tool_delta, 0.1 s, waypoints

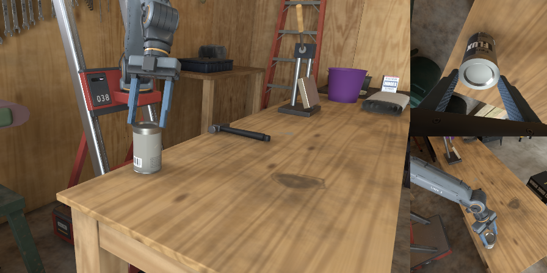R -139 217 792, -8 93 -36, 98 0 -22, 75. Camera 1101, 1 30 95, 100 -5 0

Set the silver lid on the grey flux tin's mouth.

R501500501500500502519
